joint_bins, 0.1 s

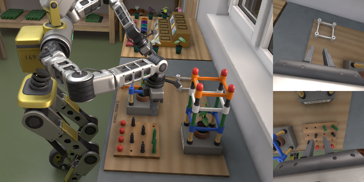R joints 113 69 -110 99 -82 90 -150, 430 -374 176, 0 1 -100, -4 -100 -1, 30. L joints 114 30 -127 108 -126 48 -92, 550 102 147, 66 -12 -74, -18 -98 0, 30. Torso joints 326. Base. Camera 221 -1229 854, 13 82 -56, 99 -14 3

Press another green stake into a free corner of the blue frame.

119 130 126 123 124 118 122 69 128 128 128 128 128 128 128 69 128 128 128 128
